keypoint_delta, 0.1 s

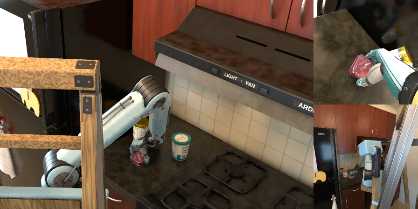R -19 1202 1547, 10 99 12, -73 -1 69, 76, tips 15 1 125, 21 93 125, 4 93 125, -13 90 122, -28 91 109. Camera 2127, 3 50 86, 100 -5 0

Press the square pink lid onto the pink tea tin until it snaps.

R500493500490499511511499491t501519501i500490500m500494499r500498500l500500500
